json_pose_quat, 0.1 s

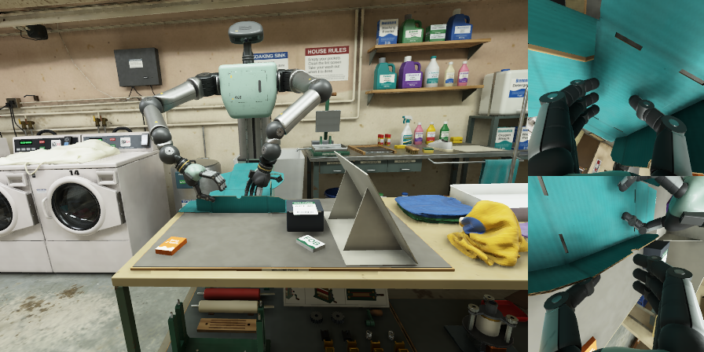R 595 -101 919, 7 75 -66, 4 66 75, 48, tips 0 -33 144, 23 33 146, 0 33 146, -23 33 146. L 501 31 859, -20 -38 -90, 93 22 -30, 44, tips 0 28 143, 23 -33 146, 0 -33 146, -23 -33 147. Base. Camera 1567 146 1222, -97 -6 -24, -5 100 -4
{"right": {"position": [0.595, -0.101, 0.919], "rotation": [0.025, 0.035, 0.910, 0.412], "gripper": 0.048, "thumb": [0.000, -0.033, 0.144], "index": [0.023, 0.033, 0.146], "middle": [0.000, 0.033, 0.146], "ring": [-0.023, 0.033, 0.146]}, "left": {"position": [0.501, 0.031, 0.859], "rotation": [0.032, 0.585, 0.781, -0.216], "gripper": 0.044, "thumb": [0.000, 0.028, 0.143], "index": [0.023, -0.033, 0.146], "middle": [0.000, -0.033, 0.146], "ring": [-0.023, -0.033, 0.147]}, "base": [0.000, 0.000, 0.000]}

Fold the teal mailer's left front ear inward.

{"right": {"position": [0.601, -0.101, 0.918], "rotation": [0.025, 0.041, 0.903, 0.426], "gripper": 0.043, "thumb": [0.000, -0.028, 0.144], "index": [0.023, 0.032, 0.147], "middle": [0.000, 0.033, 0.147], "ring": [-0.023, 0.033, 0.147]}, "left": {"position": [0.500, 0.033, 0.851], "rotation": [0.027, 0.583, 0.782, -0.218], "gripper": 0.066, "thumb": [0.000, 0.050, 0.146], "ring": [-0.023, -0.032, 0.147]}}
